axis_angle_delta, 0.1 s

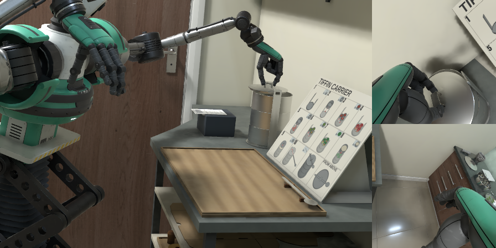R 327 -334 311, -1 0 -100, 98 -18 -1, 96, tips 15 -12 123, 21 106 124, 4 106 125, -13 107 122, -28 104 102. L 536 585 215, 1 2 -100, -91 -42 -1, 11, tips 15 -28 124, 15 -64 125, 6 -45 63, -10 -42 56, -22 -42 51. Base. Camera 838 -1458 535, -26 94 -23, 95 29 8

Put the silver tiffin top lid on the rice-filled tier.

right position: 0.0 0.0 0.0; index: 0.0 0.0 0.0; ring: 0.0 0.0 0.0
left position: 1.2 0.5 -0.1; rotation: 0.55 -0.75 -0.36 0.2; gripper: 0.0; thumb: 0.2 -2.0 -0.7; index: 0.3 2.0 -0.7; middle: 0.0 0.0 0.1; ring: 0.0 0.1 0.1; little: 0.0 0.0 0.0
